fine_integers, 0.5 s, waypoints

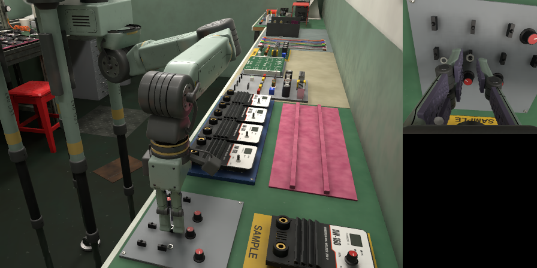R 556 -469 841, 0 0 -100, -7 100 0, 18. Base. Camera 735 -927 1264, -24 86 -45, 96 26 0
55556,-46949,84130,-1176,31367,18,1798,0,0,0

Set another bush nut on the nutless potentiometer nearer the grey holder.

55571,-46972,83107,-1098,31366,-37,1801,-21,4,3
